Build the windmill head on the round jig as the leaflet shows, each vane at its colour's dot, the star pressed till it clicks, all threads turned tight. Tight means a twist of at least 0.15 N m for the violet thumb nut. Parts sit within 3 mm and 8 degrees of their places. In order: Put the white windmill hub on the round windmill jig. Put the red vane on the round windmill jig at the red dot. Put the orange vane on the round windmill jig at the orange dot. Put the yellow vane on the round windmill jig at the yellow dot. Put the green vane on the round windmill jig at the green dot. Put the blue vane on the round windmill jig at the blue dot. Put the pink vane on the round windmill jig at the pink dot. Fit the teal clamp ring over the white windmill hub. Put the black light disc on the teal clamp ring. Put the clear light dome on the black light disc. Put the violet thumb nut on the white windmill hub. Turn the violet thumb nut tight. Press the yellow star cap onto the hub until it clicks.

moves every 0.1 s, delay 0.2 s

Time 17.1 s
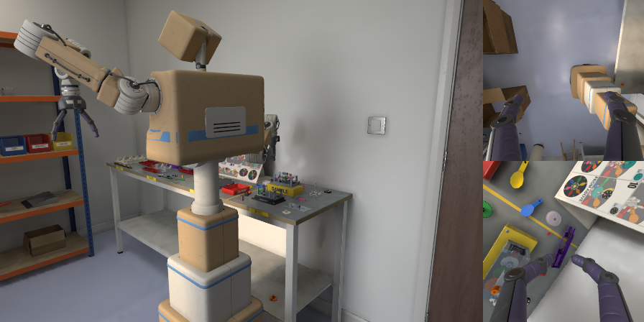C511 R550574695514591538514460590026t500478646i500521647e518558621 L344524541500600500571500571126t500575646i500426647e351450489

R540507462494500496500
R539506463494500496500
R538506464492500497500
R539507463490500499500
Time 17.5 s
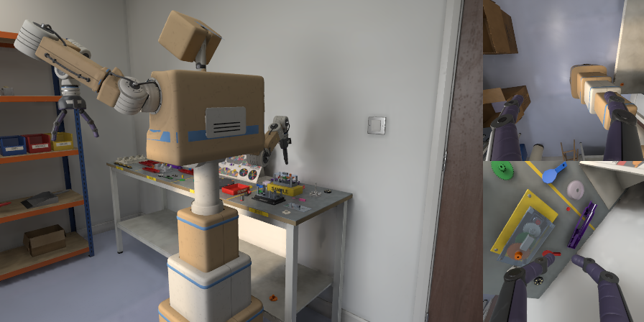C511 R564577681519593532512465593026t500478646i500521647e520560615 L344524541500600500571500571126t500575646i500426647e351450489

R539509465489500503500
R538512466488500506500
R536517468488499508500
R535521469488499509500
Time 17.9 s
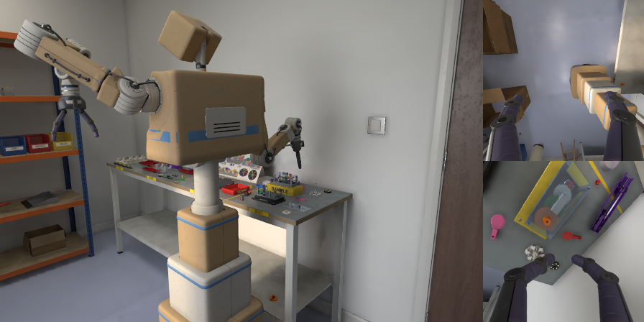C511 R581581664520596520511477597026t500478646i500521647e526559614 L344524541500600500571500571126t500575646i500426647e351450489

R528523475489499510500
R521522481491500510500
R513518488495500507500
R507512493
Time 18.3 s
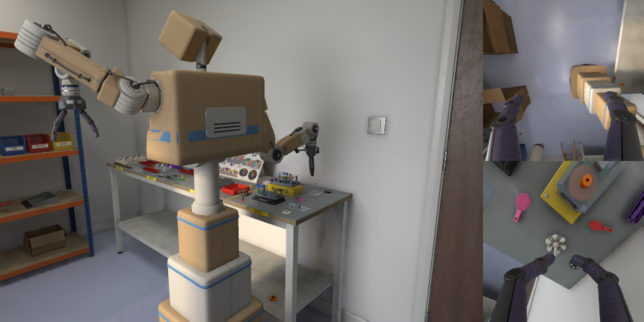C511 R593588652508599507511492599026t500478646i500521647e537555615 L344524541500600500571500571126t500575646i500426647e351450489

R503505496
R501501498
hold
hold
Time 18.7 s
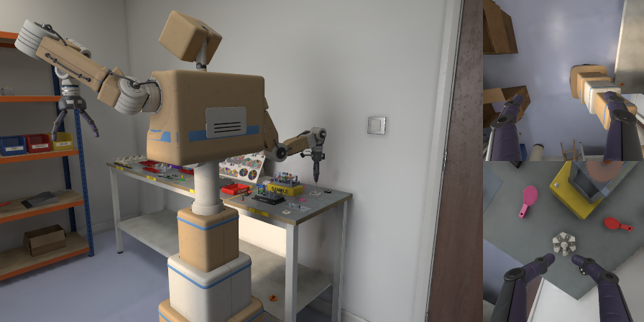C511 R598595648500600500511500599026t500478646i500521647e541554616 L344524541500600500571500571126t500575646i500426647e351450489

hold
hold
hold
R500499500
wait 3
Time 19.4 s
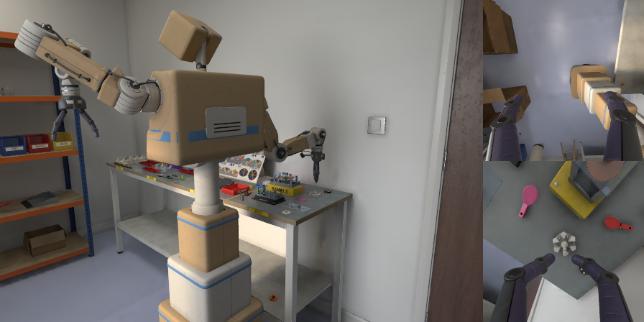C511 R598595648500600500511500599026t500478646i500521647e541554615 L344524541500600500571500571126t500575646i500426647e351450489

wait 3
R500501499501500498500
R500504499502500496500
R501509499501500499500
R501513500499500503500
R501516500498500503500
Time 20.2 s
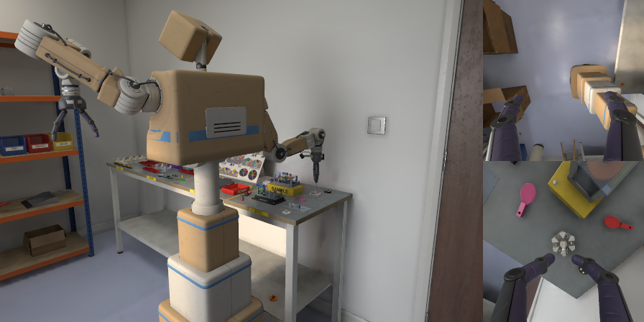C511 R598596648503600502511498599026t500478646i500521647e539555615 L344524541500600500571500571126t500575646i500426647e351450489

R501518499
R501516499
R500512499
R500507499
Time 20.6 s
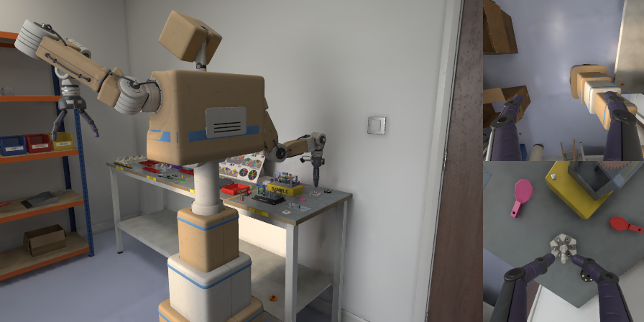C511 R598603648500600500511500599026t500478646i500521647e540554615 L344524541500600500571500571126t500575646i500426647e351450489

R500503499
R500500499
hold
Rt500506500i500495500
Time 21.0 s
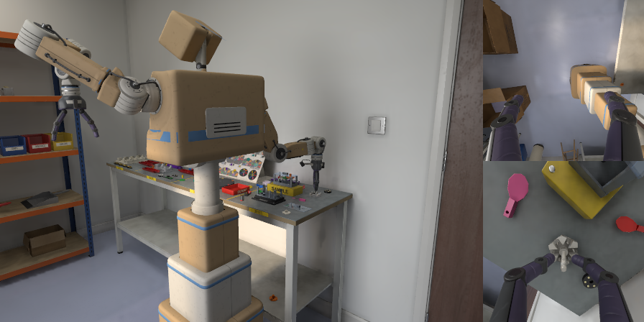C511 R598607648500600500511500599026t500478646i500521647e540554614 L344524541500600500571500571126t500575646i500426647e351450489

hold
Rt500506500i500495500
Rt500506500i500494500
Rt500505500i500495500
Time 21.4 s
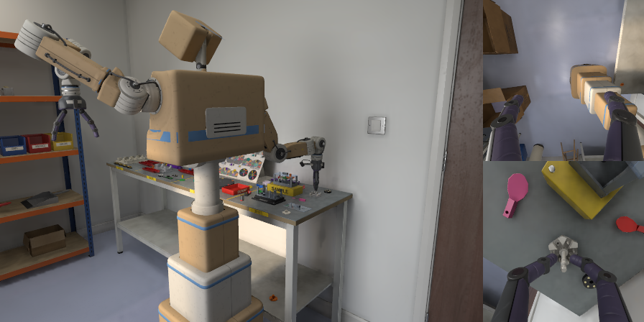C511 R598607648500600500511500599017t500483646i500517647e540554614 L344524541500600500571500571126t500575646i500426647e351450489

Rt500506500i500494500
Rt500506500i500494500
Rt500506500i500494500
Rt500503498i500495498
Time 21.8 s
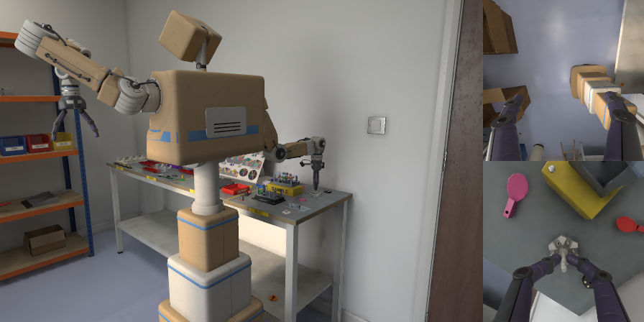C511 R598607648500600500511500599006t500489646i500512647e540554614 L344524541500600500571500571126t500575646i500426647e351450489

Rt500507496i500488494
Rt500512493i500481490
Rt500513493i500481490
Rt500514494i500481491
Rt500513494
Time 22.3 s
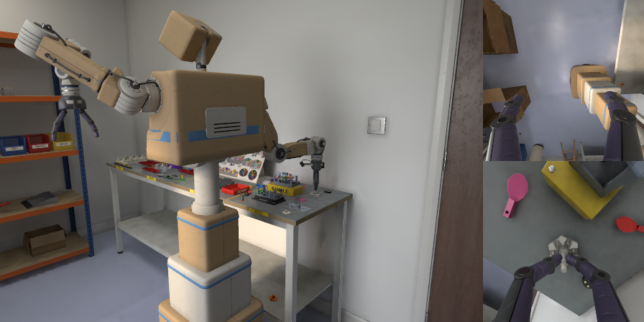C511 R598607648500600500511500599002t500491646i500510647e540554614 L344524541500600500571500571126t500575646i500426647e351450489

hold
hold
R500496499501500498500
R500492499503500496500
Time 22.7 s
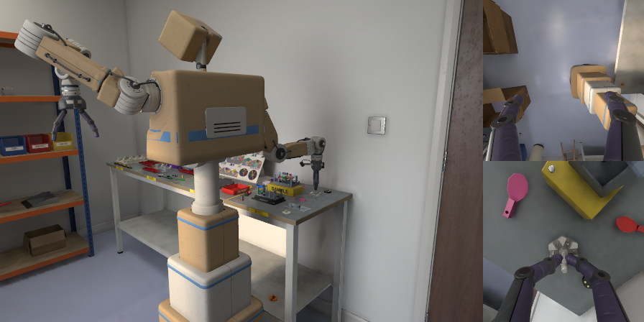C511 R598607648500600500511500599002t500491646i500510647e540554614 L344524541500600500571500571126t500575646i500426647e351450489

R500484498505500493500
R499476498506500490500
R496465499509500486500
R494458502511500483500
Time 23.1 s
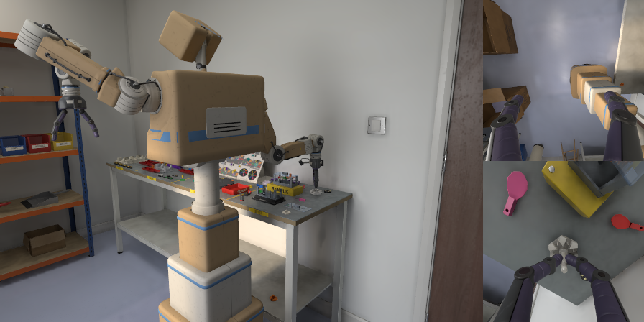C511 R598604648506600503511496599002t500491646i500510647e537556613 L344524541500600500571500571126t500575646i500426647e351450489

R489455507512501485500
R483457514511501489500
R477458521510501493500
R473462525509501496500
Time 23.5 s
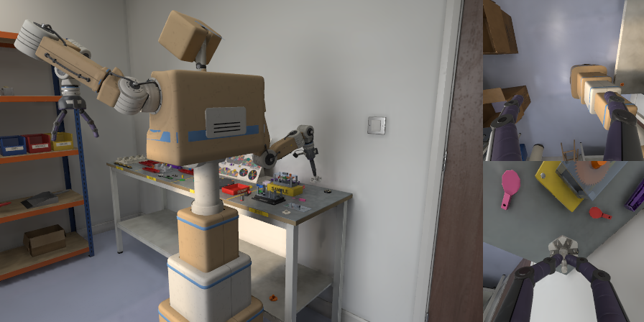C511 R596588650527595517509480598002t500491646i500510647e527560609 L344524541500600500571500571126t500575646i500426647e351450489

R470468528510501499500
R467473529510501501500e488500510
R463480531510500503500
R460488532509500505500
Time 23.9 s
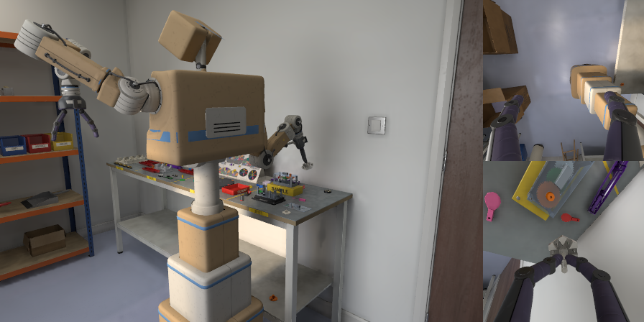C511 R584572662535589531509464593002t500491646i500510647e523561609 L344524541500600500571500571126t500575646i500426647e351450489

R457495533508500507500
R456498531506500508500
R454499529506499509500
R453499525505499509500
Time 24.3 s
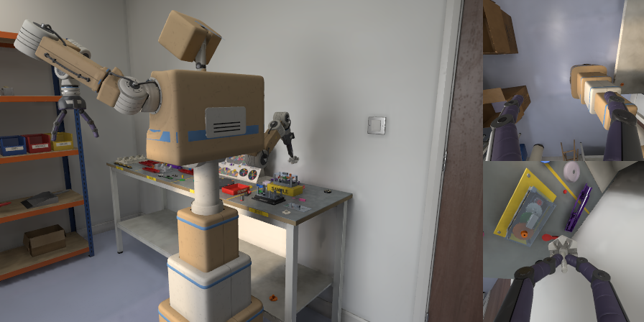C511 R567567676530587540512455588002t500491646i500510647e518560612 L344524541500600500571500571126t500575646i500426647e351450489

R450499523505500509500
R449499520504500510500
R448499517503499510500
R447499514503499510500
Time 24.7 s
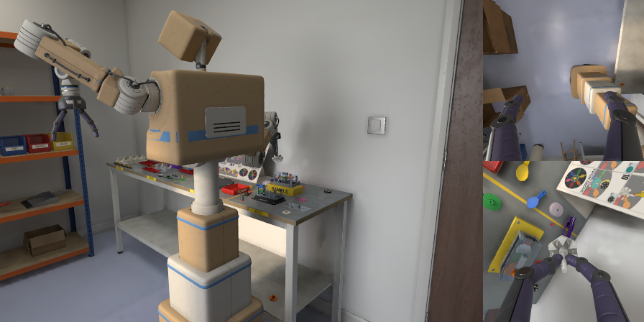C511 R547567687520586546518451585002t500491646i500510647e514560614 L344524541500600500571500571126t500575646i500426647e351450489

R446499510502500510500
R446499507502500511500
R446500506501499511500
R445499506500499511500e481498503
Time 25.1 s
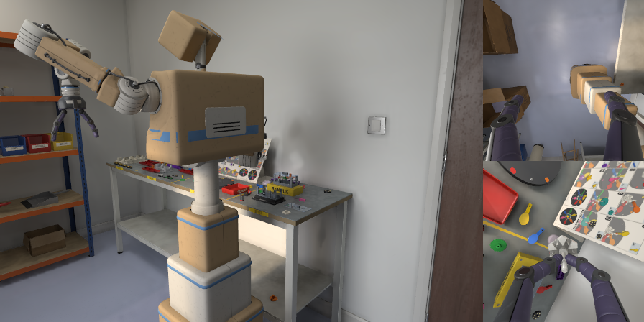C511 R525567693509587549525450583002t500491646i500510647e509560614 L344524541500600500571500571126t500575646i500426647e351450489

R446499506499500510500e483497506
R446500507497501510500
R449504509493501508500
R450509511489501506500
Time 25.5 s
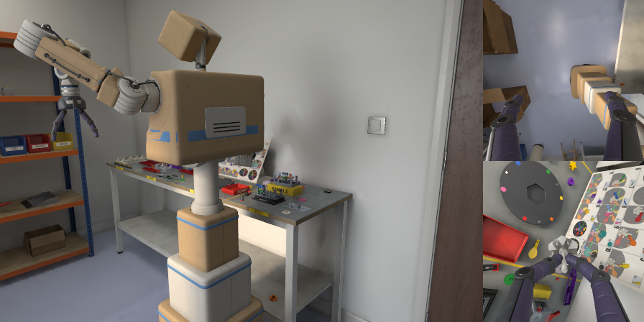C511 R502567696497587549532454583002t500491646i500510647e503560615 L344524541500600500571500571126t500575646i500426647e351450489

R453517514486501504500
R456524515485501502500
R459529516485501500500
R462533516485501499500
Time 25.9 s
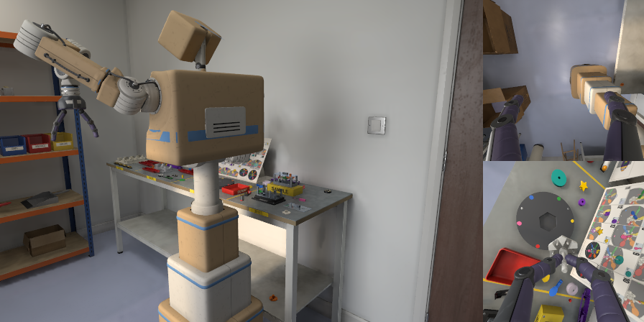C511 R483571700491592537536468588002t500491646i500510647e499556624 L344524541500600500571500571126t500575646i500426647e351450489

R470536514486501498500
R476538512486501496500
R486536508487501495500
R494532504488501495500
